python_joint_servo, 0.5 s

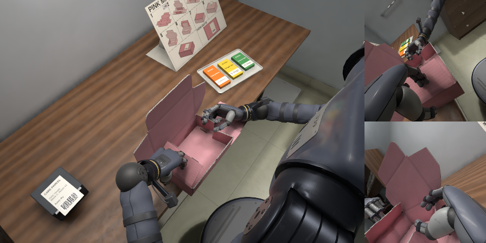R joints -12 21 -13 79 140 -54 -55, 389 -107 855, 2 100 -6, 96 0 27, 29, tips 20 28 124, 24 73 125, 7 73 125, -10 41 64, -21 39 58. L joints 8 37 -25 115 73 -76 -55, 367 127 892, 0 -11 -99, -1 99 -11, 50, tips 15 -14 124, 23 -78 125, 6 -80 125, -10 -40 66, -21 -39 60. Torso joints 789. Base. Camera 136 355 1648, 36 -43 -83, -78 -63 -2
right.servo_j([-0.211, 0.363, -0.228, 1.378, 2.451, -0.951, -0.953])
right.gripper.move(0.029)
right.move_thumb(0.020, 0.028, 0.124)
right.move_index(0.024, 0.073, 0.125)
right.move_middle(0.007, 0.073, 0.125)
right.move_ring(-0.010, 0.041, 0.064)
right.move_little(-0.021, 0.039, 0.058)
left.servo_j([0.131, 0.650, -0.441, 2.004, 1.267, -1.328, -0.959])
left.gripper.move(0.050)
left.move_thumb(0.015, -0.014, 0.124)
left.move_index(0.023, -0.078, 0.125)
left.move_middle(0.006, -0.080, 0.125)
left.move_ring(-0.010, -0.040, 0.066)
left.move_little(-0.021, -0.039, 0.060)
torso.move(0.789)
base.move(0.000, 0.000, 0.000)

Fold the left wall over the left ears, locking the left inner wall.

right.servo_j([-0.211, 0.363, -0.229, 1.368, 2.449, -0.952, -0.954])
right.gripper.move(0.036)
right.move_thumb(0.015, 0.021, 0.124)
right.move_index(0.024, 0.072, 0.125)
right.move_middle(0.006, 0.073, 0.125)
left.servo_j([0.120, 0.588, -0.506, 1.908, 1.200, -1.263, -1.018])
left.gripper.move(0.052)
left.move_index(0.023, -0.079, 0.125)
left.move_middle(0.007, -0.082, 0.126)
